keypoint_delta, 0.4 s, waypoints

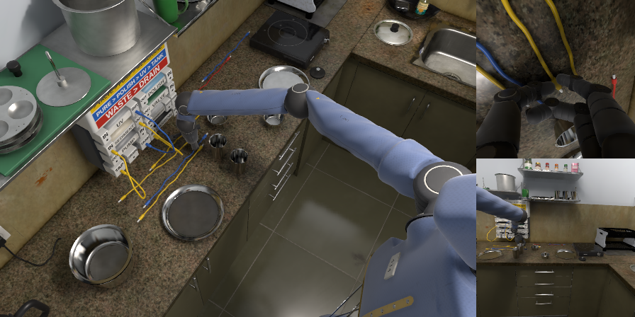R -204 1484 1100, -2 91 40, -37 -38 85, 0, tips 0 -12 168, 15 10 175, -15 -25 119. Base. Camera 1502, 0 83 55, 100 0 0

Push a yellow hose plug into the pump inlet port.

R502483494499501497499501497t500524489i500481492m500500500
